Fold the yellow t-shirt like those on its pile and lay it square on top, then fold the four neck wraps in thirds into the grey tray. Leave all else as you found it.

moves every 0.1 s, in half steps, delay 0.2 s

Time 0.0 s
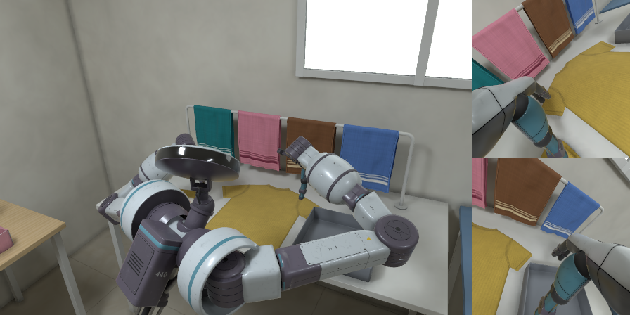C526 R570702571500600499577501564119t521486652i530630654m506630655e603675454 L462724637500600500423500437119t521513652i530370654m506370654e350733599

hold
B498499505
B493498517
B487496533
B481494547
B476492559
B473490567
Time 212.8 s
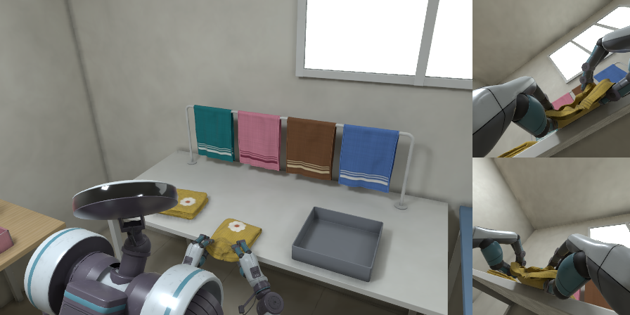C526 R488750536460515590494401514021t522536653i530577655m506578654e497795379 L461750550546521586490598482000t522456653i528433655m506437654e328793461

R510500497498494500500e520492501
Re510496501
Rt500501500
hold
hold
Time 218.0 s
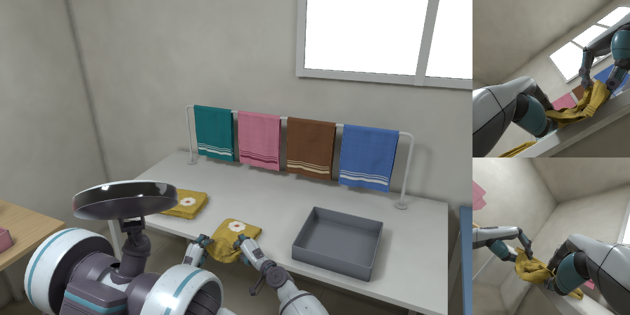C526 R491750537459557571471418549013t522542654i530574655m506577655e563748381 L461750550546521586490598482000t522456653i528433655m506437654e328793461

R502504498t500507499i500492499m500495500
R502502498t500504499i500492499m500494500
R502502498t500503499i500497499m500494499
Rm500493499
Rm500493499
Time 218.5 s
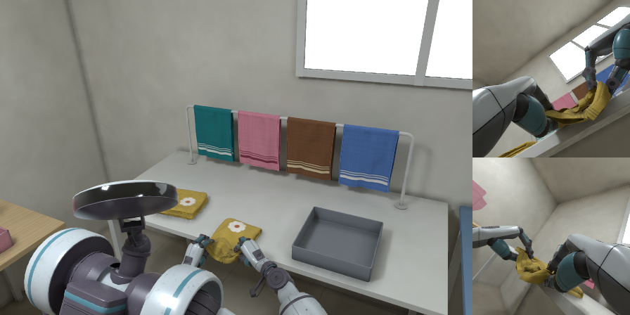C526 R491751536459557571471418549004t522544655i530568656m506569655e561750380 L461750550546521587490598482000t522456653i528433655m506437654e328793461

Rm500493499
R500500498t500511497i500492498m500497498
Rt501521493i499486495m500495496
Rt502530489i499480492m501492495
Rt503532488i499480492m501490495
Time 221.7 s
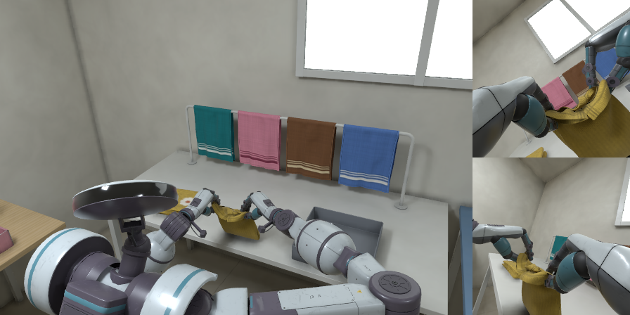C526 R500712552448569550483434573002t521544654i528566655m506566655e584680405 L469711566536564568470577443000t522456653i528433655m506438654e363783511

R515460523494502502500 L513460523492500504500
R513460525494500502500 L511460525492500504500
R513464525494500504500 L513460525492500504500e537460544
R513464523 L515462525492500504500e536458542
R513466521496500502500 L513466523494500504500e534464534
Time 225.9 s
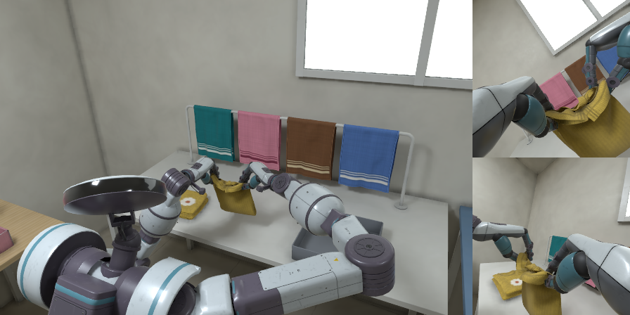C526 R498691571444571543488442580002t520544654i528566655m506566655e573664422 L467690586530576557464565432000t522456653i528434655m507438653e378762541

B506534499
B506536499
B506537499
B507538500
B507539499
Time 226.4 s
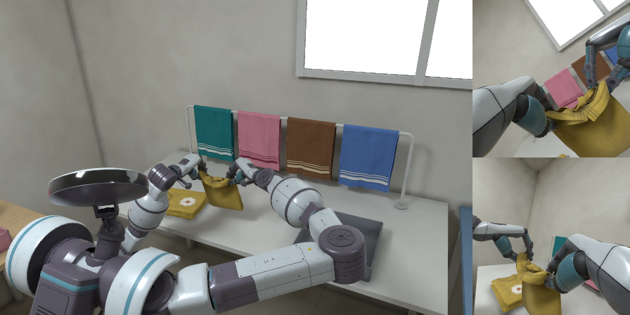C526 R484691582445571543488442580002t520544654i528566655m506566655e558664432 L453691597530576557464564432000t522456653i528434655m507438653e364762552

B507539499
B506538499
B506538500
B506537500
B506536499
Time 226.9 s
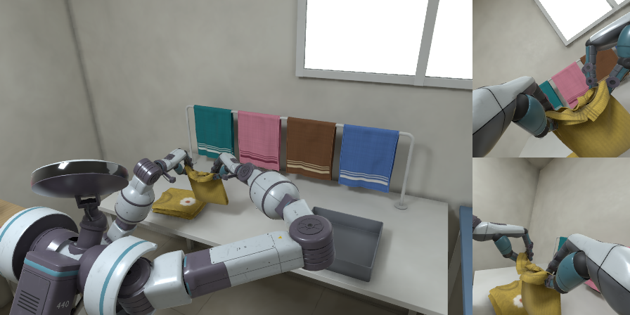C526 R469691594445571543488442580002t520544654i528566655m506566655e541664445 L438691608531576557464564432000t522456653i528434655m507438653e348762565

B506534499
B506531499
B505529500
R502500498 B504527500
B504524500
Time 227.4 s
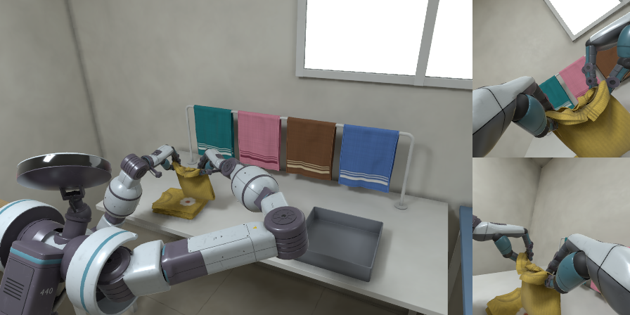C526 R452691606445571543488442580002t520544654i528566655m506566655e526664456 L422691621531576557464564433000t522456653i528434655m507438653e333762577

B504520499
B503516499
B502513500
B501510500
B501506500
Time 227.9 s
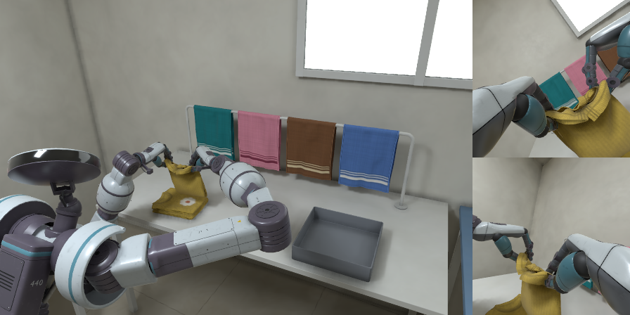C526 R443691613445571543488442580002t520544654i528566655m506566655e516664463 L412691628531576557464564433000t522456653i528434655m507438653e323762584

hold
hold
hold
hold
hold
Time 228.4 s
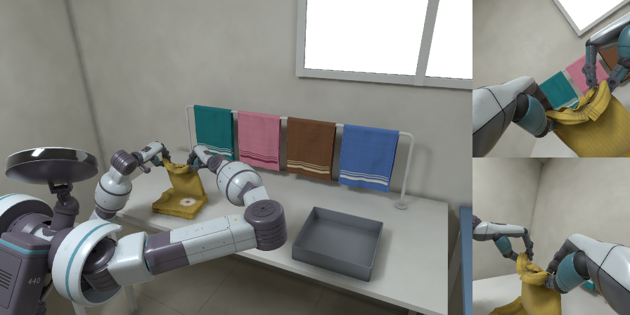C526 R440691615445571543488442580002t520544654i528566655m506566655e514664465 L410691630531576557464564433000t522456653i528434655m507438653e321762586

hold
hold
hold
hold
hold
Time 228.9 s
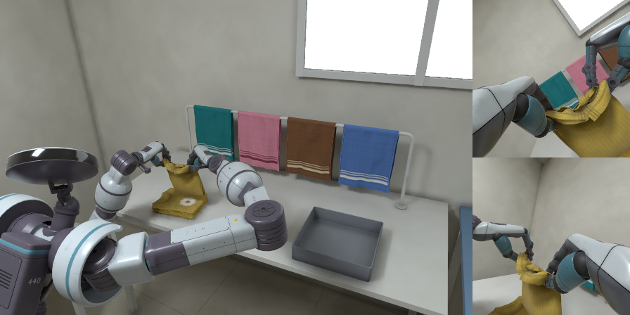C526 R440691615445571543488442580002t520544654i528566655m506566655e514664465 L410691630531576557464564433000t522456653i528434655m507438653e321762586

Le494496506
Le469478524
Le445460543
Le437450548
Le437446548
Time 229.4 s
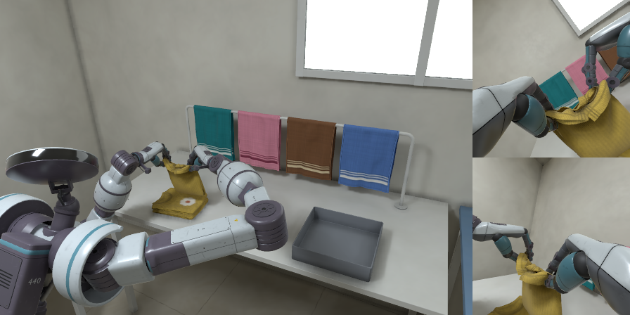C526 R440691615445571543488442580002t520544654i528566655m506566655e514664465 L410691630531576557464565433000t522456653i528434655m507438653e318760588

Le439442544
Le441438543
Le444436539
L498498500e446434535
Le450432533
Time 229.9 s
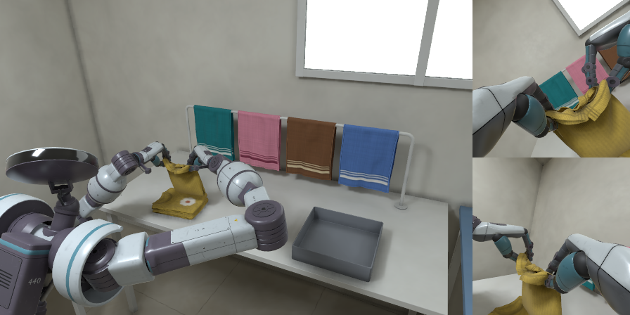C526 R440691615445571544488442580002t520544654i528566655m506566655e514664465 L410691630530576557464565433000t522456653i528434655m507438653e302745600

Le452430529
Le456430525
Le459428524
Le463430522
L500498502e465428518
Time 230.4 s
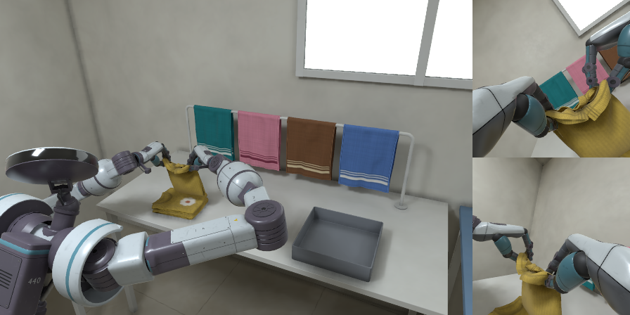C526 R440691615445571544488442580002t520544654i528566655m506566655e514664465 L410691630531576557464565433000t522456653i528434655m507438653e289727609

Le467428514
L498498500e469428512
Le473428510
Le475430509
Le484446505
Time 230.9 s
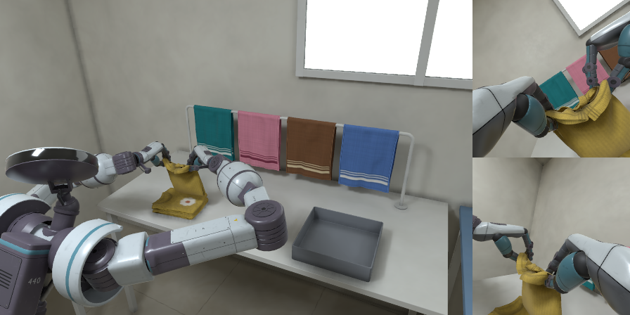C526 R440691615445571543488442580002t520544654i528566655m506566655e514664465 L410691630531576557464565433000t522456653i528434655m507438653e280708613

hold
hold
L500500502
hold
hold
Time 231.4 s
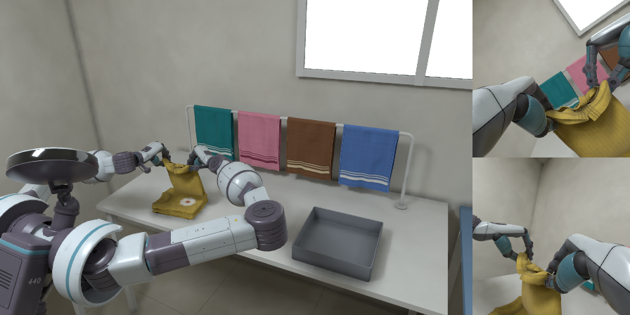C526 R440691615445571543488442580002t520544654i528566655m506566655e514664465 L410691630531576557463564433000t522456653i528434655m507438653e276697615

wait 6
Re502518500 Le500498500
Re504528502
Re504528500 Le500498500
Re502530502
Re502532500 Le500496500
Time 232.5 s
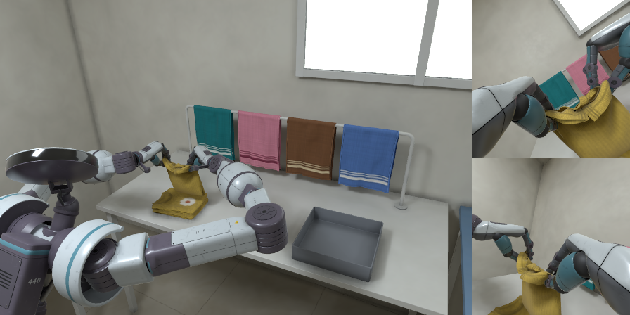C526 R440691615445571543488442581002t520544654i528566655m506566655e514667465 L410691630531577557463564433000t522456653i528434655m507438653e276697615

Re502530502
Re502536502
Re502538502
Re500538506
Re500538504
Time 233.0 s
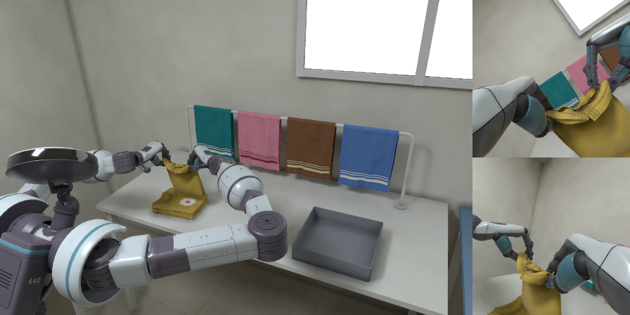C526 R440691615445571543488442580002t520544654i528566655m506566655e515675465 L410690630531576557463564433000t522456653i528434655m507438653e276696614

Re500540504
Re498542508
Re498544506
Re496546508
Re496546508
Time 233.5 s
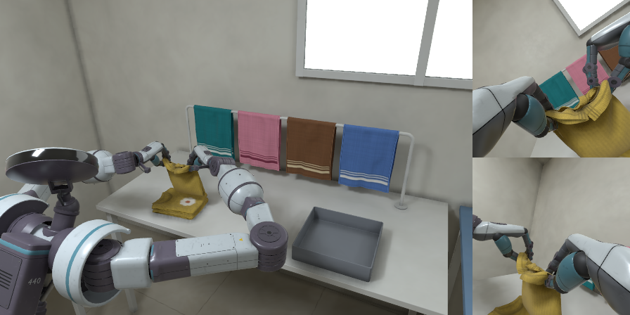C526 R440691615445571543488442581002t520544654i528566655m506566655e515686466 L410691630531577556463564433000t522456653i528434655m507438653e276697615

Re493546510
Re494548508
Re491548512
Re489550513
Re487552515
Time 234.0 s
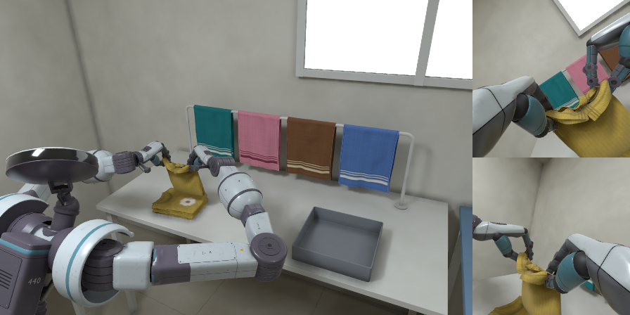C526 R440691615445571543488442580002t520544654i528566655m506566655e514698468 L410690630531576557463564433000t522456653i528434655m507438653e276696615

Re485552515
Re483554517
Re481556519
R500502500e479558521
Re477556523
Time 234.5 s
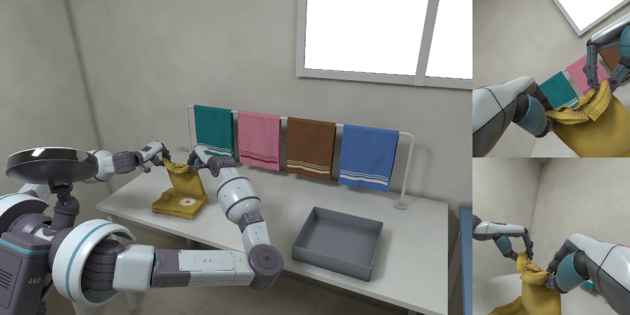C526 R440691615445571544488442580002t520544654i528566655m506566655e510712472 L410690630531576557463564433000t522456653i528434655m507438653e276696614

Re472558526
Re468558528
Re466558530
Re464556534
Re460556536
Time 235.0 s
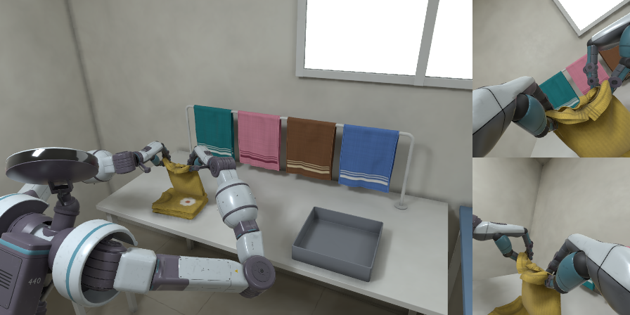C526 R440691615445571544488442580002t520544654i528566655m506566655e503728478 L410691630531577556463564433000t522456653i528434655m507438653e276696615

Re456554537
Re454552539
Re449550541
Re447548543
R500500500e454538537
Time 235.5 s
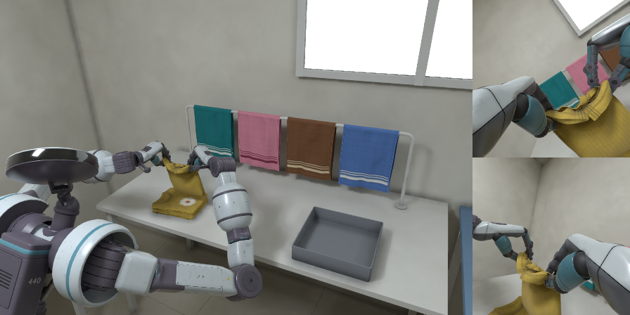C526 R440691615444571544488441580002t520544654i528566655m506566655e492744488 L410691630531577557463564433000t522456653i528434655m507438653e276697615

R500502498498504498500e475522517 L502500502500504500500
R500500496500510498500 L504498504500508500500
R498500492500512500500 L506500506500512500500
R499500490500514500500 L509500511500516500500
R499500490500518500500 L511500513500520498500
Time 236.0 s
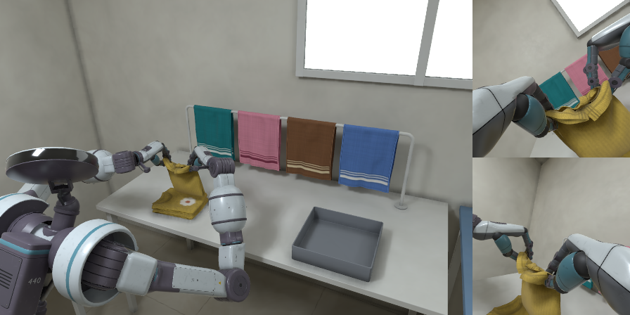C526 R440691615446571545490442581002t520544654i528566655m506566655e482752494 L410691630532577556462564434000t522456653i528434655m507438653e274696614

R499500488500522500500 L513500515500524498500
R497502486500526498500 L517500517500526500500
R497502486500528498500 L519498517498528500500
R497502488500528500500 L519498517498530498500
R495502488500526500500 L519500515500530498500e474490492
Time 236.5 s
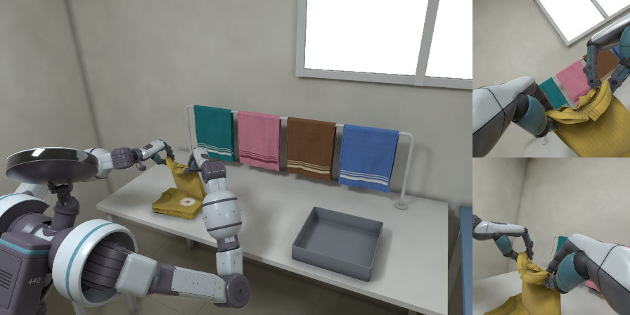C526 R440692612455571554506442581002t520544654i528566655m506566655e482755489 L415691633542577549450564442000t522456653i528434655m507438653e268697612

R493502490500526500500 L521500515500530498500
R493502490500528500500 L523498515500530498500
R492502492498528498500 L523498515498530498500
R492502492498526498500 L523500513498530498500
R492502494500526500500 L523500513500528500500
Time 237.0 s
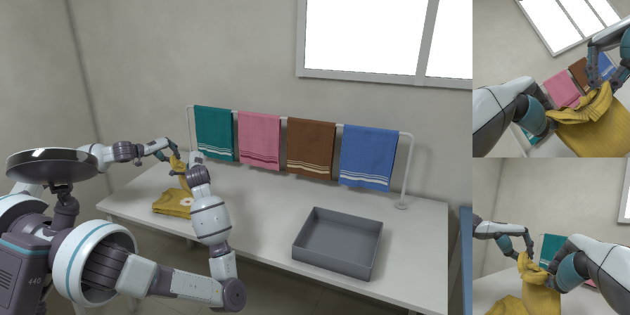C526 R440692609470571564526442577001t520544654i528566655m506566655e478760489 L421691637553577536436564458000t523456654i528433655m507438653e262695611

R490504493500528500500 L525498512500528500500e504462504
R490502495500528500500 L525498510500530498500
R488502497498526498500 L525498510500530498500i501519492
R490502497498526498500 L523500511498528500500
R492502500500526500500 L525498510498526500500e527478510
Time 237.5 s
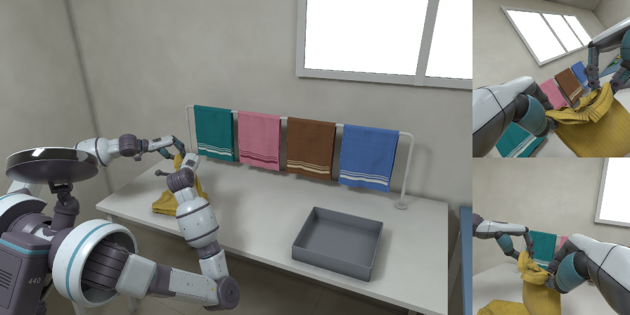C526 R439693608487571570545442568001t519544654i528566655m506566655e472763495 L428691639561577521427564476000t523456654i528433655m507439653e263687612

R490502499500526500500 L526498508500526500500m500506497e533520510
R488502501498526498500 L528500508500526500500
R490500503498526498500 L528498506500528498500
R490504503498526500500 L528502504500530500500
R490502503498526500500 L526500504500528500500
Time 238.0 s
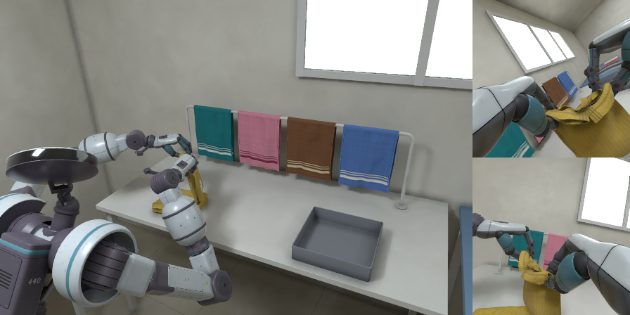C526 R437693607504571570559441555001t519544654i528566655m506566655e465764504 L435691641564577505423564494000t524456654i531434655m506439653e271686614

R490500503500524500500e482488537 L526500502500524498500
R492500504500520498500 L520500501500520500500
R496502504498516498500 L516500501500516500500
R496500504498512500500 L512498499500512500500
R496500502500508500500 L510500499498508500500
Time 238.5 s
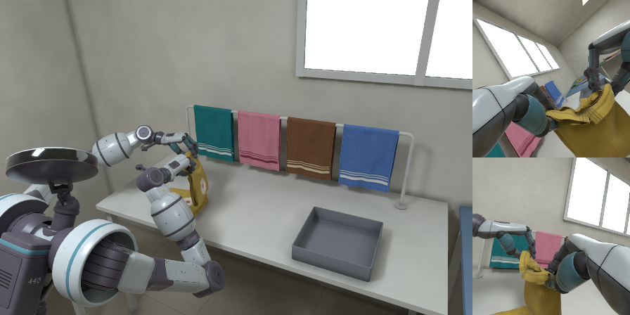C526 R435694608520571568570441541001t518544654i528566655m506566656e459762513 L441691641563577489424564512000t525456654i531434655m506440653e286698616

R498500500500504500500 L504498500500504500500
L502500500500502500500
hold
L500500500
hold
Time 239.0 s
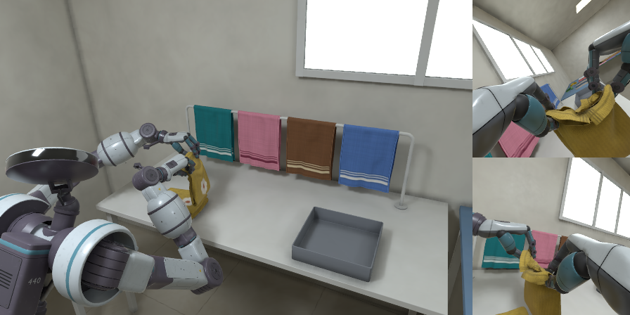C526 R435694608524571566573442536001t518544654i528566655m506566656e457761516 L443691641563576485426565517000t525456654i531434655m506440653e291700617

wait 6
R500506502 L500504500e496498500
R500510502 L502512502e498498500
R500516502 L502518504
R500520504 L500520502
R500524504500502498500 L500526502
